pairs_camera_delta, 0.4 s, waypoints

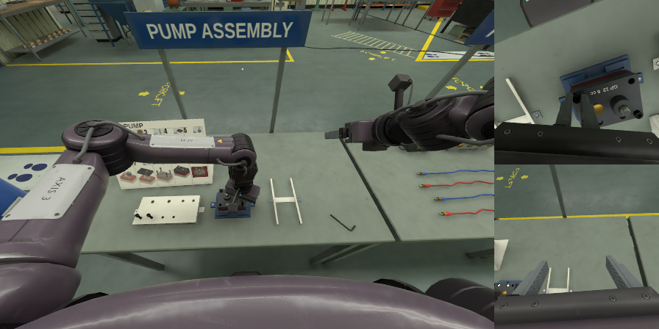R 279 -87 465, -8 -11 99, 99 -9 7, 92. L -16 148 640, 0 63 78, -93 -30 23, 12. Base. Camera 678, 0 -62 -78

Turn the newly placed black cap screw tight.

R: position x=+0 y=+0 z=+0 rotation rx=+0.0 ry=+0.0 rz=+0.0 | L: position x=+0 y=+0 z=+0 rotation rx=-0.1 ry=+24.9 rz=+31.1 grip=-12 | base forward=+0 left=+0 turn_left=+0.0
